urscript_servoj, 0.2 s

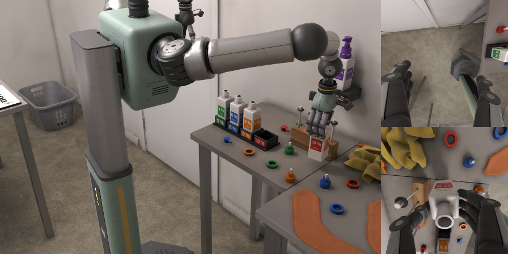R joints 109 45 -123 90 -71 13 -67, 573 -328 1008, 0 0 -100, -94 -35 -1, 49, tips 0 -34 144, 23 33 146, 0 33 146, -23 33 146. L joints -16 128 14 114 -68 31 -140, 442 427 1157, 0 0 -100, 0 -100 0, 126, tips 0 76 145, 23 -74 147, 0 -74 147, -23 -74 147. Torso joints 812. Base. Camera -411 -1212 1720, 41 78 -48, 88 -48 -3
servoj([1.9102, 0.7808, -2.1431, 1.5697, -1.2343, 0.2351, -1.1664]) # right
rq_move(155) # right
set_thumb([0.000, -0.034, 0.144]) # right
set_index([0.023, 0.033, 0.146]) # right
set_middle([0.000, 0.033, 0.146]) # right
set_ring([-0.023, 0.033, 0.146]) # right
servoj([-0.2838, 2.2406, 0.2511, 1.9821, -1.1928, 0.5381, -2.4410]) # left
rq_move(0) # left
set_thumb([0.000, 0.076, 0.145]) # left
set_index([0.023, -0.074, 0.147]) # left
set_middle([0.000, -0.074, 0.147]) # left
set_ring([-0.023, -0.074, 0.147]) # left
set_torso([0.812])
set_base([0.000, 0.000, 0.0000])

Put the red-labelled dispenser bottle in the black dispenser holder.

servoj([1.9173, 0.7724, -2.1259, 1.6006, -1.2485, 0.2326, -1.1208]) # right
rq_move(185) # right
set_thumb([0.000, -0.012, 0.138]) # right
set_index([0.023, 0.022, 0.144]) # right
set_middle([0.000, 0.022, 0.144]) # right
set_ring([-0.023, 0.022, 0.145]) # right
servoj([-0.2825, 2.2397, 0.2501, 1.9826, -1.1932, 0.5377, -2.4417]) # left
set_base([0.000, 0.000, -0.0001])
